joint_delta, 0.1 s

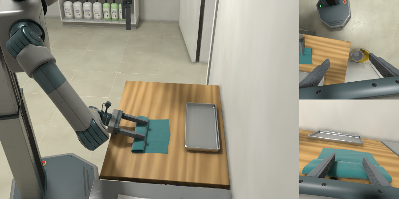R joints 40 42 -108 116 -38 -104 -62, 521 -284 32, 92 -32 -25, -33 -95 0, 91. L joints 100 40 -82 115 -77 100 -104, 524 179 380, 0 0 -100, 0 100 0, 128. Torso joints 847. Camera 300 -1479 1128, 16 78 -60, 98 -21 0

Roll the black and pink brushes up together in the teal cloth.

R498501501499502505507499 L500499500499500500499500
